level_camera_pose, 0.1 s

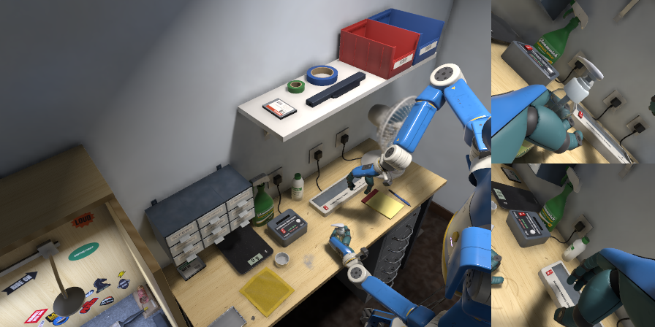R 362 1038 974, 0 100 0, -84 0 55, 40, tips 15 19 125, 21 74 125, 4 74 125. L 296 1164 886, 43 3 90, 90 -8 -43, 0, tips 13 -42 122, 19 -35 76, 5 -33 73. Base. Camera 1975, -6 66 75, 100 9 0
R590760493500600500416500555040t500500500i500500500m500500500 L574791471543503590590492457000t500500500i500500500m500500500 B500500500

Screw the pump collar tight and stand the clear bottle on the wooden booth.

R591759494500600500416500554040 Lt500493498i500501494m501499496
